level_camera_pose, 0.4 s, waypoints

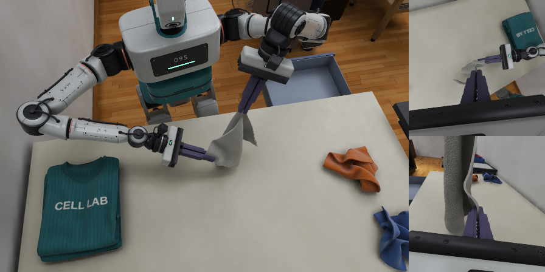R 8 915 389, 93 34 -14, -14 -1 -99, 3. L 98 683 442, -31 91 -30, -95 -27 15, 3. Base. Camera 1871, -2 89 46, 100 2 0
R502729347593534486486499401003 L525671360469591470405473515003 B500500500

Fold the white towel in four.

R495722348588548492492499400000 L529670361467590472409477535000
